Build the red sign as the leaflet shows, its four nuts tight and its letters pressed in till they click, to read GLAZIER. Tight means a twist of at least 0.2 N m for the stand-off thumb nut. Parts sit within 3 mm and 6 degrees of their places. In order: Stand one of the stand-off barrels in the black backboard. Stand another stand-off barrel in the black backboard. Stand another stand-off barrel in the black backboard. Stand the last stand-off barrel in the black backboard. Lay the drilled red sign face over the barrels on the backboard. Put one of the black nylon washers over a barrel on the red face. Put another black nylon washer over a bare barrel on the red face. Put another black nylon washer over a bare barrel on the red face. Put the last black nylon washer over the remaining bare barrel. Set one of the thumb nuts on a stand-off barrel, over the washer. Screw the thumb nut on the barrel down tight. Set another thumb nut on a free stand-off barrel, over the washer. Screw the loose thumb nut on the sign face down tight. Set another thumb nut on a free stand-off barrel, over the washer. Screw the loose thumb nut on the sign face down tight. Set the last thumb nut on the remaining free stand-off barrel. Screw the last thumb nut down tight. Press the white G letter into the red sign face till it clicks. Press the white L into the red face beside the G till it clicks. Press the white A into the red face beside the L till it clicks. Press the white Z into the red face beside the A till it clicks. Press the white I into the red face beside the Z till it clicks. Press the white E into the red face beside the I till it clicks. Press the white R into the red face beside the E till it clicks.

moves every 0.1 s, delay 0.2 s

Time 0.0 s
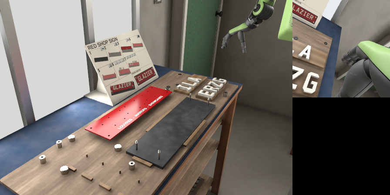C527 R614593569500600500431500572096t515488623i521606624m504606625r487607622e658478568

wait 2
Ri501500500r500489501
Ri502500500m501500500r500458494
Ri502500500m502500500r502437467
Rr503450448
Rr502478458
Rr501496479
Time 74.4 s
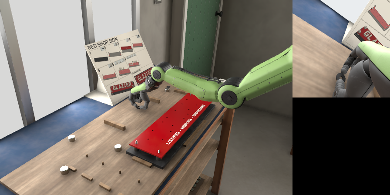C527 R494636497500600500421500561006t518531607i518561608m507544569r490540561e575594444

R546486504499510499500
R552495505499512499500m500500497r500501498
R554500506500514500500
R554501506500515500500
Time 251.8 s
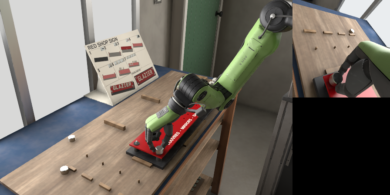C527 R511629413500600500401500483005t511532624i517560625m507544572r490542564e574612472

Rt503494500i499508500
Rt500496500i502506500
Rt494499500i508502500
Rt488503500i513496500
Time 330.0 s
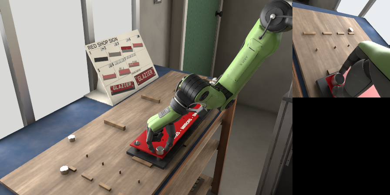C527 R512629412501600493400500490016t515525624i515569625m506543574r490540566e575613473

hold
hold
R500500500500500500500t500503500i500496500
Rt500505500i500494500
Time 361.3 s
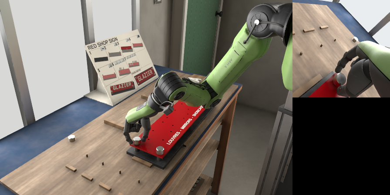C527 R494628423500600500401500517008t501532625i530564625m507545569r490542562e562610472

Rt510512499i494488497
R500500500t511508499i496492498
Ri495493497
Rt512508498
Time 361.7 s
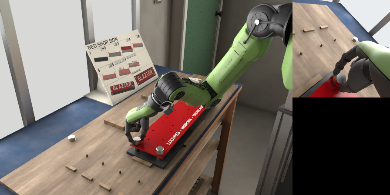C527 R494628423500600500401500517000t502537624i527558625m507545569r490542562e562610472

Rt512509497i494492496
Rt512510496i494491496
Rt512511496i494490496
Rt511512496i495489496
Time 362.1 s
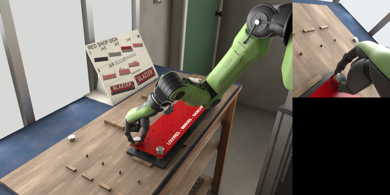C527 R494628423500600500401500517004t506534625i524561625m507545569r490542562e562610472

hold
Rt507514496
Rt503499499i499502500
Rt502496499i499505500
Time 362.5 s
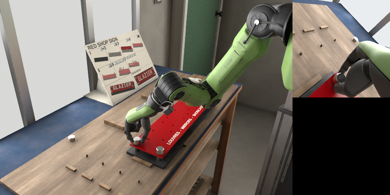C527 R494628423500600500401500517009t514531625i516564625m507545569r490542562e562610472

Rt500496499
Rt494498500i505502500
Rt487502500i511498500
Rt485506500i514494500
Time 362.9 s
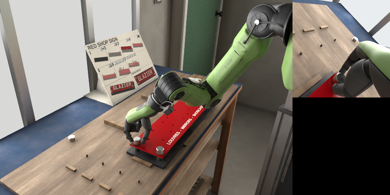C527 R494628423500600500401500517014t516528624i515569625m507545569r490542562e562610472

Rt489508500i510492500
Rt498509500i503492499
Rt506511499i496489498
Rt510512498i494488496
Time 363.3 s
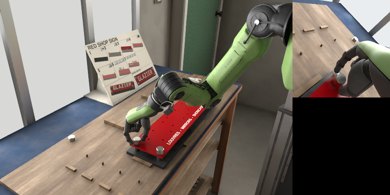C527 R494628423500600500401500517007t501532624i529564625m507545569r490542562e562610472

Rt511508499i495491497
Rt511508499i495492497
Ri495492497
Rt511509498i494491497
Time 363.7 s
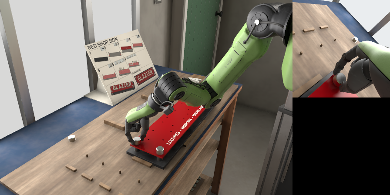C527 R494628423500600500401500517001t503536624i527559625m507545569r490542562e562610472

Rt512510497i494491496
Rt513510496i494490496
R500501500t513512496i495489496
Ri496488496
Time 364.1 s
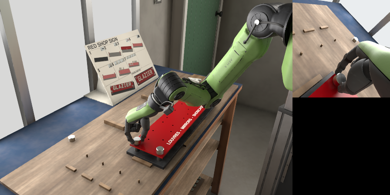C527 R494628423500600500401500517006t507533625i522563625m507545569r490542562e562610472

Rt509514495
Rt504500499i498501500
Rt503497499i499503500
Rt502497500i500504500
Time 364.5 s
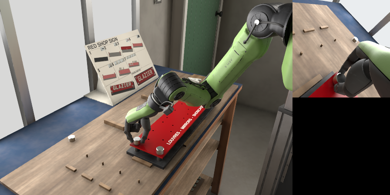C527 R494628423500600500401500517009t514531625i515565625m507545569r490542562e562610472

Rt497498500i503503500
Rt490500500i509500500
Rt485504500i513495500
Rt486507500i512493500
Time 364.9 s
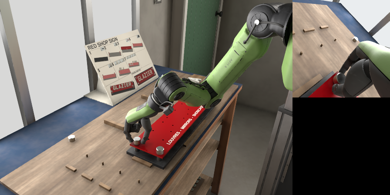C527 R494629423500600500401500517015t514528624i517569625m507545569r490542562e562610472

Rt494509500i506492499
Rt503511499i498490498
Rt509513499i494488497
Rt512509499
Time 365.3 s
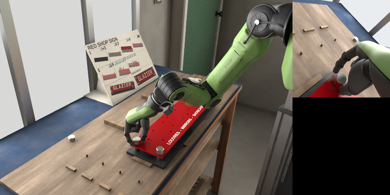C527 R494629423500600500401500517003t500535624i530561625m507545569r490542562e562610472

Ri495492497
Rt511508498
Rt512509497i495492496
Rt512510497i494491496
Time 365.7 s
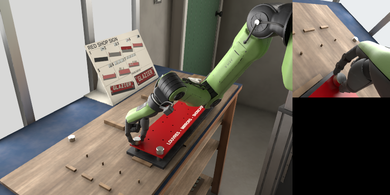C527 R494629423500600500401500517003t503535625i527560625m507545569r490542562e562610472

Rt512511496i494491496
Rt511513496i494490496
Rt510514495i495489496
Rt509514495
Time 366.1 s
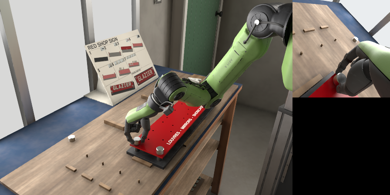C527 R494629423500600500401500517007t508532625i522563625m507545569r490542562e562610472

Rt504501499i498500500
Rt502498499i500502500
Rt501496500i499505500
Rt499497500i501503500
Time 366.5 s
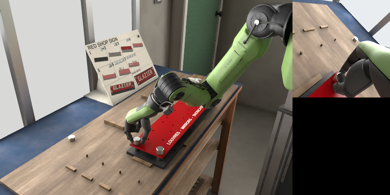C527 R494629423500600500401500517010t516530624i515565625m507545569r490542562e562610472

Rt492499500i506501500
Rt486503500i512497500
Rt485507500i514494500
Rt491508500i509493500
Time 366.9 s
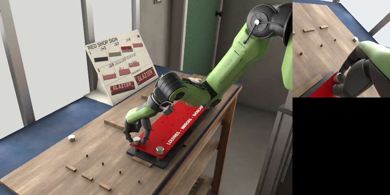C527 R494629423500600500401500517015t512527624i519568625m507545569r490542562e562610472

Rt499510500i501491499
Rt507512499i495488497
Rt510513498i493488496
Rt511508499i495492498
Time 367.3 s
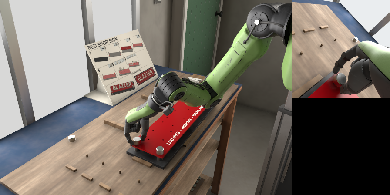C527 R494629423500600500401500517001t501536625i529559625m507545569r490542562e562610472

Rt511508498
Rt512508498i496492497
Rt512509497i495492496
Rt512510497i494492496
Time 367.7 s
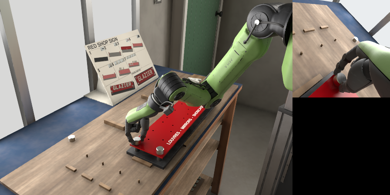C527 R494629423500600500401500517002t504535625i526559625m507545569r490542562e562610472

Rt512511496i494491496
Rt511512496i494490496
Rt510513495
hold
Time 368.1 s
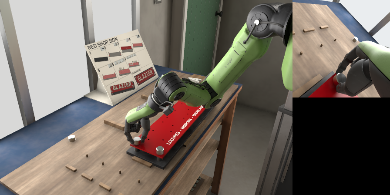C527 R494629423500600500401500517007t509532625i521563625m507545569r490542562e562610472

Rt503500499i499502500
Rt502496500i499505500
Rt501496500
Rt496498500i504503500
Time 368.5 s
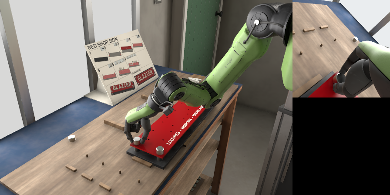C527 R494629423500600500401500517010t516530624i515566625m507545569r490542562e562610472

Rt488501500i510499500
Rt485505500i514495500
Rt487507500i512493500
Rt496509499i505492499
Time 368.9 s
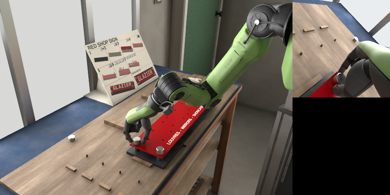C527 R494629423500600500401500517014t509528624i522568625m507545569r490542562e562610472

Rt504511499i497489498
Rt509513499i493487497
Rt511509500i494491498
Rt511508499i495492497
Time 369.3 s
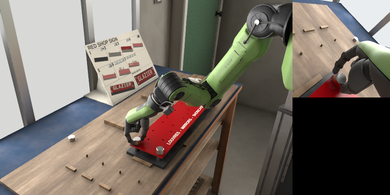C527 R494629423500600500401500517001t501536624i528559624m507545569r490542562e562610472

Rt511508498
Rt512509497i495492496
Rt512510497i494491496
Rt512511496i494491496
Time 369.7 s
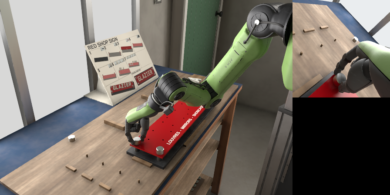C527 R494629423500600500401500517003t504535625i526560625m507545569r490542562e562610472

Rt512512496i495490496
Ri496489496
Rt510514495
Rt505501499i498500500
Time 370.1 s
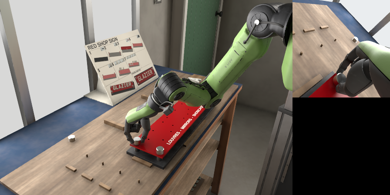C527 R494629423500600500401500517008t511531625i519564625m507545569r490542562e562610472

Rt503498499i498503500
Rt502496500i499504500
Rt497497500i501503500
Rt491499500i508500500
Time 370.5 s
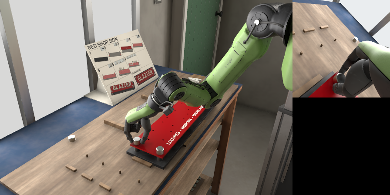C527 R494629423500600500401500517011t516530624i515566625m507545569r490542562e562610472

Rt486504500i513496500
Rt486507500i513493500
Rt492508500i507493499
Rt501510499i500491498
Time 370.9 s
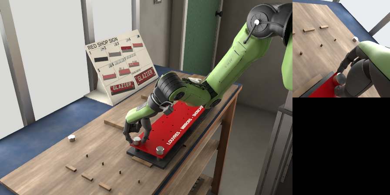C527 R494629423500600500401500517013t508528624i523568625m507545569r490542562e562610472

Rt508512499i495488497
Rt510513498i494488497
Rt511509499i495492498
Ri495492497
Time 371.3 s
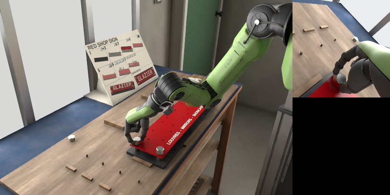C527 R494629423500600500401500517001t502536624i528559625m507545569r490542562e562610472

Rt512508498i494492497
Rt512510497i494492496
Rt512511496i494491496
Rt512512496i495490496
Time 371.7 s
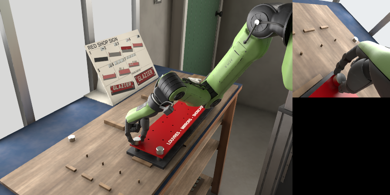C527 R494628423500600500401500517005t505533625i525561625m507545569r490542562e562610472

Ri495489496
Rt510514495
hold
Rt502499499i498502500
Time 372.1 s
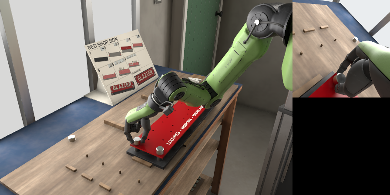C527 R494629423500600500401500517009t512531625i518564625m507545569r490542562e562610472

Rt501496499i499505500
Rt499496500
Rt494498500i505502500
Rt487502500i511498500
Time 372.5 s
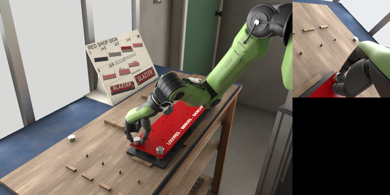C527 R494629423500600500401500517013t517528624i515567625m507545569r490542562e562610472

Rt485507500i514494500
Rt489508500i510493500
Rt498509500i503492499
Rt506511499i496489498
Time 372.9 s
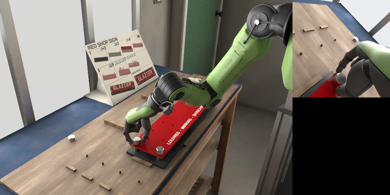C527 R494629423500600500401500517009t502531624i528565625m507545569r490542562e562610472

Rt510513498i494488496
Rt511509499i495492498
Rt511508499
Rt511508498i495492497
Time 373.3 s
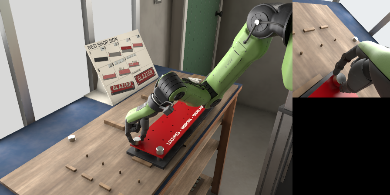C527 R494629423500600500401500517000t502537624i527558625m507545569r490542562e562610472

Rt512509497i495492496
Rt512510497i494492496
Rt512511496i494491496
Rt511512496i495490496
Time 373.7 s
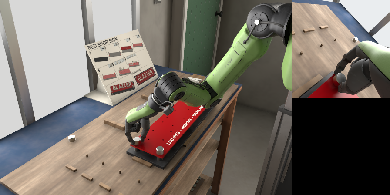C527 R494629423500600500401500517005t506533624i524561625m507545569r490542562e562610472

Rt510513495i496489496
hold
Rt503500499i498501500
Rt502497500i500504500
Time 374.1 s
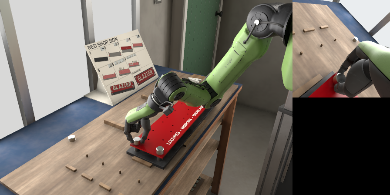C527 R494629423500600500401500517008t514531624i516564625m507545569r490542562e562610472

Rt501496500i499505500
Rt497497500i503503500
Rt490500500i509500500
Rt485505500i513495500
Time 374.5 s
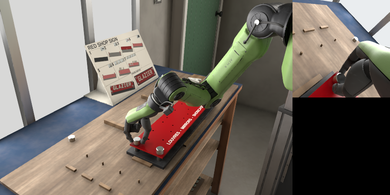C527 R494629423500600500401500517014t516528624i515568625m507545569r490542562e562610472

Rt486508500i512493500
Rt494509500i506492500
Rt503510499i499490498
Rt509512498i494488497
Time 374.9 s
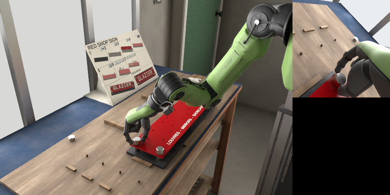C527 R494629423500600500401500517009t502531625i528565625m507545569r490542562e562610472

Rt512509499i494491497
hold
Rt511508499i495492497
Rt511509498i495492497
